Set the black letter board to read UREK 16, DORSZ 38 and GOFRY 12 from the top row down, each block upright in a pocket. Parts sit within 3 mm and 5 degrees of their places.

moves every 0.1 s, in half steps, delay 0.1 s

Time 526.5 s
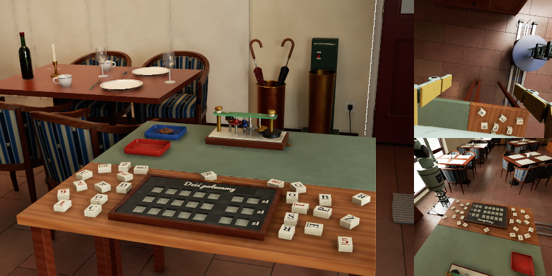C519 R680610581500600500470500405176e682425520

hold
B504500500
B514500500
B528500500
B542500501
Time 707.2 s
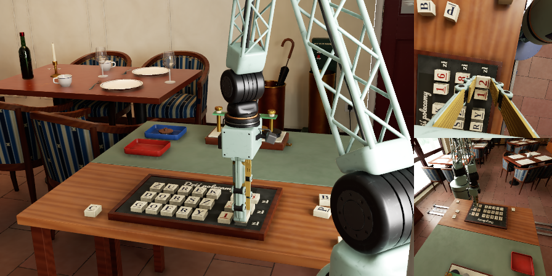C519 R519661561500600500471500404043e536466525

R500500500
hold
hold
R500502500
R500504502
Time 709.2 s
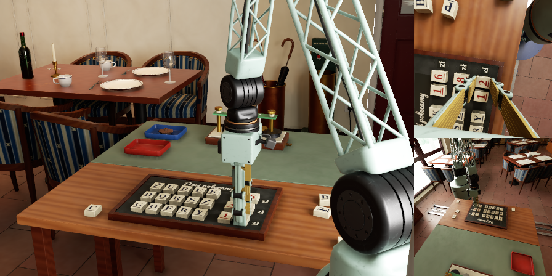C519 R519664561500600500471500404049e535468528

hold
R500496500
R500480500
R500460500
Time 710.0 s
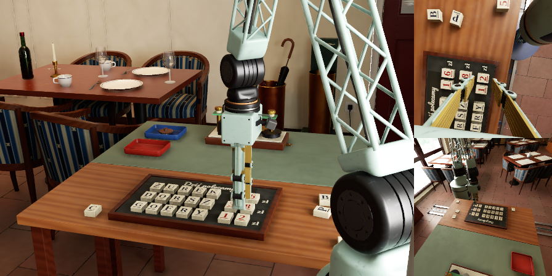C519 R519646561500600501471500404056e544457511

R500424500
R500450500
R500478502
R500494500
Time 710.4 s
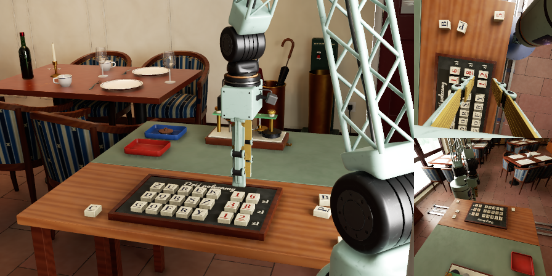C519 R519634561500600500471500404056e549453501

R500502500
hold
hold
hold
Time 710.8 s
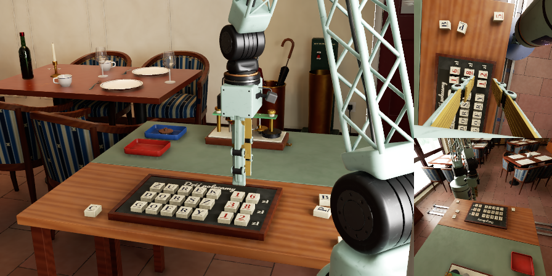C519 R519634561500600500471500404056e549453501

hold
hold
hold
hold
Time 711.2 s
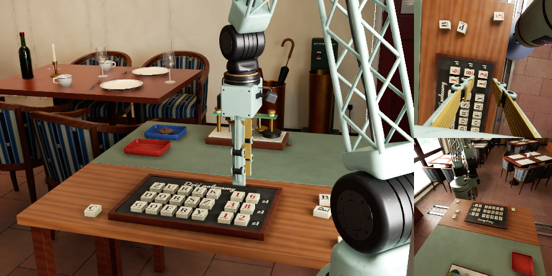C519 R519634561500600500471500404056e549453501

hold
hold
hold
hold
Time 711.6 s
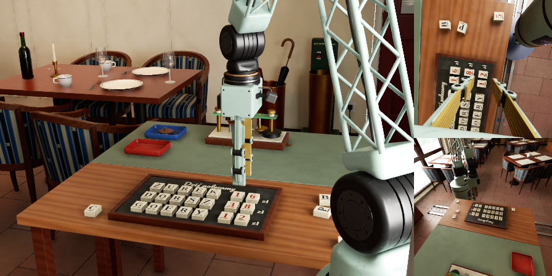C519 R519634561500600500471500404056e549453501

done
